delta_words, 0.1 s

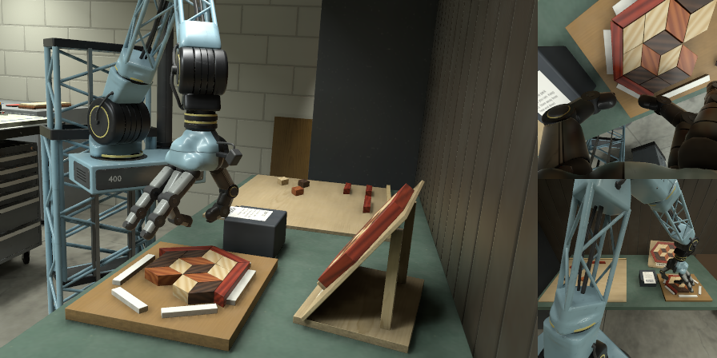R -116 272 833, 1 100 -1, -72 0 -70, 33, tips 0 -29 158, 30 124 157, 0 27 160, -30 125 157. Base. Camera 361, 1 21 98, 100 -6 0

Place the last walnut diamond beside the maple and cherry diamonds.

R right 21 up 6 away 64 cw 2 open 1t500499500i500499500m500500500r500500500 B500500500
